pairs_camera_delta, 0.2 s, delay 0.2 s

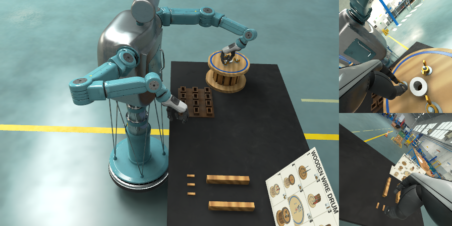R 35 31 1401, -2 72 70, 96 21 -19, 26, tips 16 18 124, 15 75 125, 6 43 74. L 348 -313 1965, -2 72 69, 100 1 2, 5, tips 29 -34 123, 15 -65 125, 7 -43 72. Base. Camera 2157, 2 -72 -69

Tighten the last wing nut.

R: position x=+0 y=-1 z=+0 grip=-1 thumb thumb_x=+0 thumb_y=+0 thumb_z=+0 index index_x=+0 index_y=+0 index_z=+0 middle middle_x=+0 middle_y=+0 middle_z=+0 | L: position x=+1 y=-1 z=+2 rotation rx=-0.1 ry=+6.2 rz=+5.5 grip=+4 thumb thumb_x=-14 thumb_y=+4 thumb_z=+1 index index_x=+1 index_y=+2 index_z=-1 middle middle_x=+0 middle_y=+0 middle_z=-1 | base forward=+0 left=+0 turn_left=+0.0
